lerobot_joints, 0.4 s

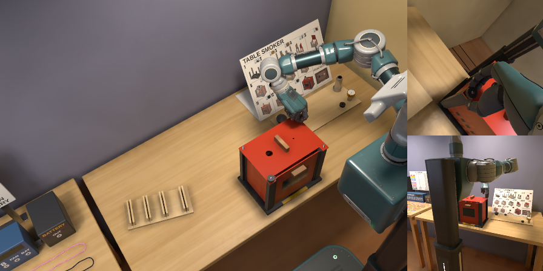R joints 97 19 -107 82 121 -105 -140, 471 -52 250, 1 0 -100, -93 -36 -1, 26, tips 15 26 124, 24 67 125, 6 68 125, -10 40 66, -22 39 60. Torso joints 785. Base. Camera -212 666 1477, 53 -26 -81, -54 -84 -9
{"j1.pos": 96.6, "j2.pos": 19.5, "j3.pos": -106.5, "j4.pos": 81.5, "j5.pos": 121.4, "j6.pos": -105.4, "j7.pos": -140.2, "grip.pos": 27, "thumb_x.pos": 15.3, "thumb_y.pos": 26.0, "thumb_z.pos": 124.4, "index_x.pos": 23.5, "index_y.pos": 66.7, "index_z.pos": 125.4, "middle_x.pos": 6.3, "middle_y.pos": 67.9, "middle_z.pos": 124.8, "ring_x.pos": -9.8, "ring_y.pos": 39.8, "ring_z.pos": 65.9, "little_x.pos": -21.7, "little_y.pos": 39.4, "little_z.pos": 59.9, "t1.pos": 784.8, "forward.pos": 0.0, "left.pos": 0.0, "turn_left.pos": 0.0}

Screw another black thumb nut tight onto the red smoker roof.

{"j1.pos": 96.6, "j2.pos": 19.5, "j3.pos": -106.6, "j4.pos": 81.5, "j5.pos": 121.4, "j6.pos": -105.5, "j7.pos": -140.3, "grip.pos": 17, "thumb_x.pos": 15.4, "thumb_y.pos": 29.8, "thumb_z.pos": 124.4, "index_x.pos": 23.5, "index_y.pos": 63.2, "index_z.pos": 125.6, "middle_x.pos": 6.2, "middle_y.pos": 62.3, "middle_z.pos": 125.4, "ring_x.pos": -9.8, "ring_y.pos": 39.7, "ring_z.pos": 66.0, "little_x.pos": -21.5, "little_y.pos": 39.5, "little_z.pos": 59.9, "t1.pos": 784.8, "forward.pos": 0.0, "left.pos": 0.1, "turn_left.pos": 0.0}
